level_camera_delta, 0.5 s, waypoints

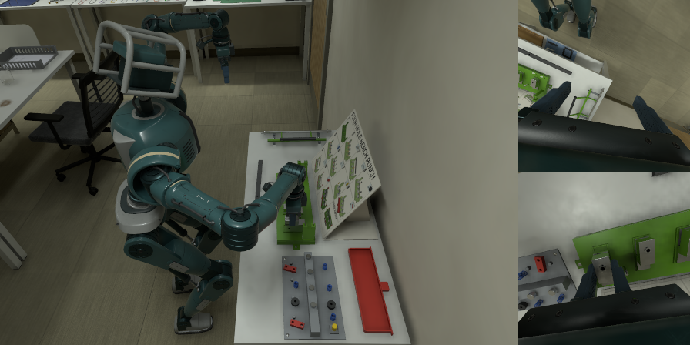R 76 930 785, -1 100 -1, 3 1 100, 26. L -162 651 1318, 0 100 0, -19 0 98, 110. Base. Camera 1007, -3 67 74, 100 4 0

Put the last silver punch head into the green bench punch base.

R500517499500500500490 L500500500 B500500500
